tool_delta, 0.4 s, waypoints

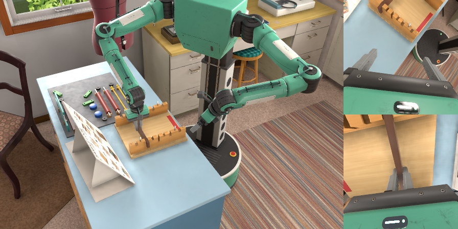R -168 1199 1300, 0 100 -1, -90 0 -43, 11. L 130 1030 1153, -43 85 31, 57 -1 82, 110. Base. Camera 1267, 0 65 76, 100 0 0

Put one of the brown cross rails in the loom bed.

R500501501500500500511 L500500500500500500500
